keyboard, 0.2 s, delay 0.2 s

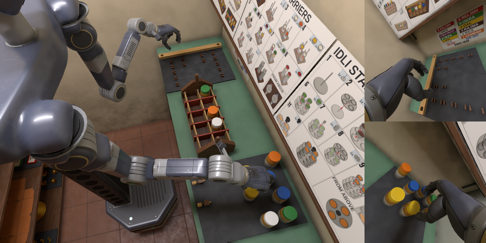R 212 798 220, 16 98 -14, 97 -13 19, 58, tips 15 10 124, 24 83 126, 6 83 125, -10 40 66, -21 39 59. L -93 752 944, 25 96 10, -72 25 -65, 45, tips 15 -17 124, 24 -77 125, 6 -77 125, -10 -41 66, -22 -39 59. Base. Camera 944, -5 85 52, 100 6 0

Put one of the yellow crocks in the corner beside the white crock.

R> s1
